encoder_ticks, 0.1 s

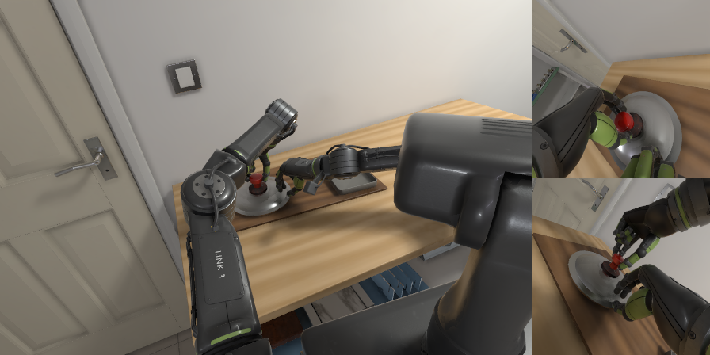R joints 102 29 -98 98 51 -40 58, 584 22 37, 35 24 -91, 73 54 42, 11, tips 15 34 124, 24 60 126, 6 60 126, -10 40 66, -21 39 60. L joints 111 3 -101 50 -105 102 -84, 625 98 80, 0 0 -100, -56 -83 0, 37, tips 14 -20 124, 24 -71 125, 6 -72 125, -9 -39 59, -21 -39 53. Torso joints 222. Base. Camera -75 172 531, 83 -12 -55, -23 -96 -14
3208,2377,931,3169,2627,1594,2703,11,15,34,124,24,60,126,6,60,126,-10,40,66,-21,39,60,3306,2086,899,2622,852,3208,1096,37,14,-20,124,24,-71,125,6,-72,125,-9,-39,59,-21,-39,53,222,0,0,2048

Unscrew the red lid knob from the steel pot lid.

3200,2376,928,3168,2619,1595,2706,25,15,21,126,23,60,125,6,60,126,-10,40,66,-21,39,60,3315,2204,924,2800,839,3072,931,48,14,-16,124,24,-78,125,6,-79,125,-9,-39,61,-21,-39,56,222,0,0,2048
